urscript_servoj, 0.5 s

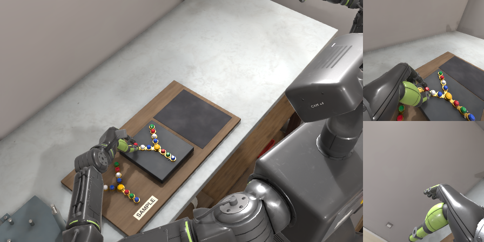R joints 40 36 34 133 -97 85 -86, 368 -255 489, 30 95 6, 95 -30 7, 96, tips 15 -12 123, 21 106 124, 4 106 125, -13 107 122, -28 104 102. L joints 57 59 -72 97 102 -32 18, 504 163 58, -16 -65 -74, -97 24 0, 2, tips 16 -34 124, 16 -58 126, 7 -44 68, -10 -41 61, -21 -40 55. Torso joints 383. Camera -157 536 1093, 48 -41 -78, -65 -76 0
servoj([0.7052, 0.6263, 0.5990, 2.3279, -1.6912, 1.4832, -1.4999]) # right
rq_move(0) # right
set_thumb([0.015, -0.012, 0.123]) # right
set_index([0.021, 0.106, 0.124]) # right
set_middle([0.004, 0.106, 0.125]) # right
set_ring([-0.013, 0.107, 0.122]) # right
set_little([-0.028, 0.104, 0.102]) # right
servoj([0.9884, 1.0315, -1.2648, 1.6871, 1.7836, -0.5575, 0.3187]) # left
rq_move(251) # left
set_thumb([0.016, -0.034, 0.124]) # left
set_index([0.016, -0.058, 0.126]) # left
set_middle([0.007, -0.044, 0.068]) # left
set_ring([-0.010, -0.041, 0.061]) # left
set_little([-0.021, -0.040, 0.055]) # left
set_torso([0.383])

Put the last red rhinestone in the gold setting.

servoj([0.9680, 1.0190, -1.2663, 1.6729, 1.7811, -0.5419, 0.3026]) # left
rq_move(255) # left
set_thumb([0.016, -0.039, 0.123]) # left
set_index([0.017, -0.052, 0.124]) # left
set_middle([0.007, -0.044, 0.069]) # left
